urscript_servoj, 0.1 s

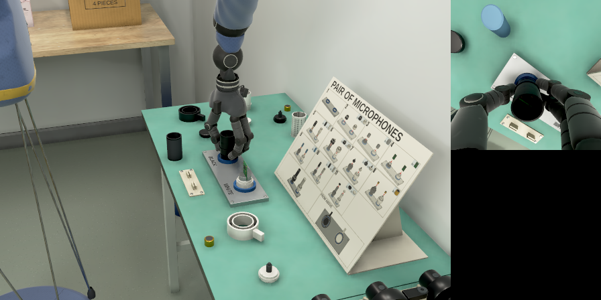R joints 102 30 -134 115 -51 -5 -129, 637 -170 848, -1 1 -100, 46 -89 -1, 34, tips 0 -28 176, 15 28 178, -15 29 178. Torso joints 795. Base. Camera 138 -1417 1576, 32 82 -48, 93 -37 0
servoj([1.7787, 0.5244, -2.3390, 2.0031, -0.8908, -0.0904, -2.2490])
rq_move(198)
set_thumb([0.000, -0.028, 0.176])
set_index([0.015, 0.028, 0.178])
set_middle([-0.015, 0.029, 0.178])
set_torso([0.795])
set_base([0.000, 0.000, 0.0000])

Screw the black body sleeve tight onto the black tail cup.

servoj([1.7579, 0.5412, -2.3060, 2.0003, -0.9190, -0.0980, -2.1984])
rq_move(223)
set_thumb([0.000, -0.020, 0.174])
set_index([0.015, 0.022, 0.177])
set_middle([-0.015, 0.023, 0.176])
set_torso([0.796])
